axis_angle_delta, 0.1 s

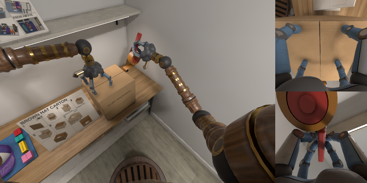R 889 -149 481, 85 52 0, -18 28 94, 23, tips 0 -22 176, 21 5 175, 5 20 176, -19 -5 175. L 695 172 327, 1 0 -100, 23 97 0, 156, tips 0 88 179, 88 0 179, 0 -88 179, -88 0 179. Base. Camera 112 -14 908, 61 -11 -78, -18 -98 0

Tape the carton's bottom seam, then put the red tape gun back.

right position: -1.9 3.2 2.4; rotation: -0.83 -0.55 0.00 12.1; gripper: 0.8; thumb: 0.3 2.5 -1.7; index: -2.6 -2.2 -1.9; middle: -2.3 -2.7 -1.9; ring: 2.3 2.2 -1.6
left position: 0.0 0.0 -0.4; rotation: 0.03 0.05 1.00 0.5; gripper: 15.6; thumb: 0.0 0.0 0.0; index: -0.1 -0.3 0.1; middle: 0.0 0.0 0.0; ring: -0.1 0.1 0.0
base: 0.0 0.0 0.0
